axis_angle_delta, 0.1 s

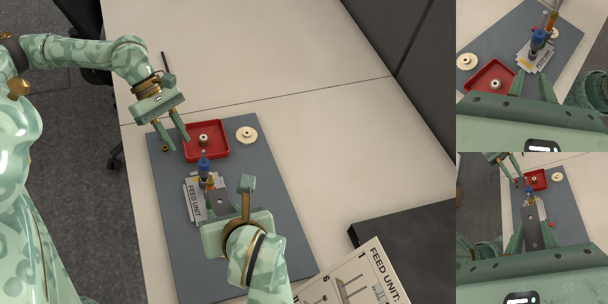R 473 -97 197, 23 67 -71, 95 -33 0, 35. L 518 146 110, 9 -71 -70, -99 -11 -1, 30. Camera 264 -371 866, 35 46 -81, 82 -57 3

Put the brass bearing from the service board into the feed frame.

right position: 0.0 0.0 0.0; gripper: 0.0
left position: -0.5 4.6 -2.1; rotation: 0.42 0.41 -0.81 0.2
